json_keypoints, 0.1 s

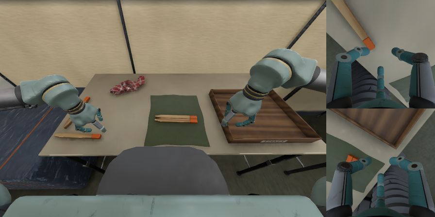R 357 -284 142, 0 0 -100, -100 0 0, 47, tips 0 -32 147, 27 16 146, -27 16 146. L 368 310 80, 9 0 -100, 100 -3 9, 59, tips 0 37 146, 32 -19 146, -32 -19 147. Base. Head 0 50. Camera 101 0 529, 64 0 -77, 0 -100 0
{"right": {"points": [357.4, -284.3, 262.3, 390.8, -284.3, 142.2, 323.4, -284.2, 142.3], "thumb": [0.0, -32.0, 146.8], "index": [27.2, 16.0, 146.2], "middle": [-27.2, 16.0, 146.2]}, "left": {"points": [356.6, 309.7, 199.8, 406.7, 308.5, 84.0, 328.6, 310.7, 76.7], "thumb": [0.0, 37.4, 146.3], "index": [32.3, -18.8, 146.4], "middle": [-32.1, -18.6, 146.8]}, "base": [0.0, 0.0, 0.000], "head": [-0.001, 0.871]}

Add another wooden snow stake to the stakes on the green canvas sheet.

{"right": {"points": [357.6, -284.5, 262.2, 391.1, -284.5, 142.1, 323.2, -284.4, 142.3], "thumb": [0.0, -32.2, 146.9], "index": [27.5, 16.2, 146.2], "middle": [-27.5, 16.2, 146.2]}, "left": {"points": [354.0, 393.0, 199.0, 393.7, 391.9, 79.2, 315.4, 394.0, 78.8], "thumb": [0.0, 37.5, 146.3], "index": [32.0, -18.5, 146.3], "middle": [-32.2, -19.2, 146.1]}}
